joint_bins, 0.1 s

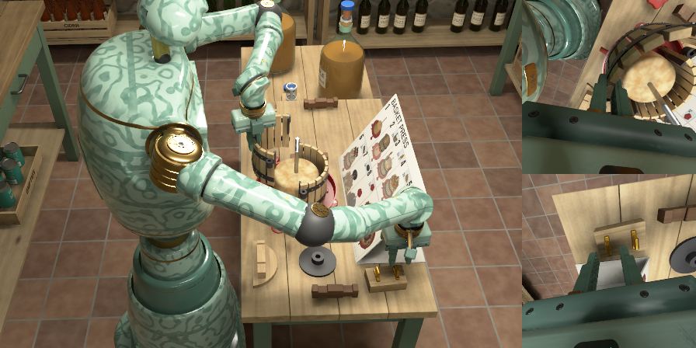R joints 79 35 -91 58 -121 87 92, 581 -312 110, 0 1 -100, -100 6 0, 32. L joints 94 21 -97 134 116 -104 62, 271 51 239, 1 1 -100, 100 10 1, 8. Torso joints 363. Base. Camera 69 -1198 1366, 12 70 -70, 98 -18 -1

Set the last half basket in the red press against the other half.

128 128 128 128 128 128 128 73 119 120 125 114 119 128 138 0 127 128 128 128
